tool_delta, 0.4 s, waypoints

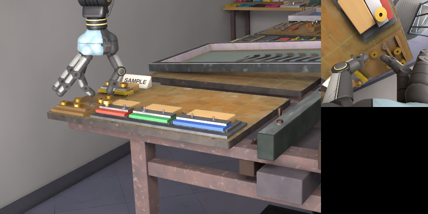R -198 378 1515, -3 100 0, -94 -3 -34, 33, tips 0 -29 176, 30 122 159, 0 27 178, -30 124 158. Base. Camera 431, -2 28 96, 100 6 0

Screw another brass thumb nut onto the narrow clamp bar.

R499500524500501500501t500500500i500503497r500500500 B500500500
